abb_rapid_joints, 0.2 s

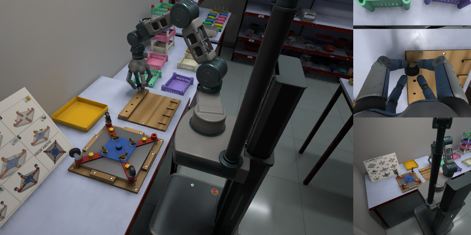R joints 76 -65 29 101 1 52 -146, 477 -237 62, -6 1 -100, -70 72 4, 42, tips 0 -30 157, 31 0 157, 0 31 158, -30 0 158. Torso joints 593. Base. Camera 24 777 754, 17 -75 -63, -95 -29 9
MoveAbsJ [76.3,-65.3,29.4,101.5,0.5,52.4,-145.6], vmax, fine, tool0;
g_MoveTo 42.1;
Set_thumb [0.0,-30.1,157.3];
Set_index [30.6,0.0,157.2];
Set_middle [0.0,31.0,157.8];
Set_ring [-30.3,0.0,157.7];
Set_torso [592.6];
Set_base [0.0,0.0,0.0];

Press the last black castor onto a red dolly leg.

MoveAbsJ [76.3,-65.3,30.2,101.9,0.6,51.0,-145.6], vmax, fine, tool0;
Set_index [30.7,0.0,156.8];
Set_middle [0.0,31.5,157.9];
Set_ring [-30.8,0.0,157.6];
